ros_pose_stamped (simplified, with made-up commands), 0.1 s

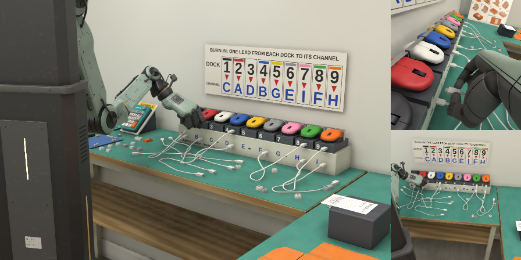R 561 -282 83, 32 -26 -91, -55 -83 4, 0, tips 23 43 128, 25 70 130, 8 54 76, -13 51 68. Base. Camera -1298 -672 552, 95 20 -24, 21 -98 0
pose: {position: {x: 0.5605, y: -0.2816, z: 0.0834}, orientation: {x: 0.937, y: -0.278, z: 0.197, w: 0.082}}
gripper: {position: 0.0003}
thumb: {thumb_x: 0.0225, thumb_y: 0.0426, thumb_z: 0.1276}
index: {index_x: 0.0246, index_y: 0.0700, index_z: 0.1304}
middle: {middle_x: 0.0083, middle_y: 0.0540, middle_z: 0.0759}
ring: {ring_x: -0.0134, ring_y: 0.0513, ring_z: 0.0676}
base: {forward: 0.0000, left: 0.0000, turn_left: 0.000}

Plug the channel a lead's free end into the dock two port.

pose: {position: {x: 0.5643, y: -0.2830, z: 0.0826}, orientation: {x: 0.931, y: -0.280, z: 0.220, w: 0.075}}
gripper: {position: 0.0000}
thumb: {thumb_x: 0.0253, thumb_y: 0.0616, thumb_z: 0.1171}
index: {index_x: 0.0283, index_y: 0.0511, index_z: 0.1184}
middle: {middle_x: 0.0084, middle_y: 0.0534, middle_z: 0.0764}
ring: {ring_x: -0.0134, ring_y: 0.0507, ring_z: 0.0679}
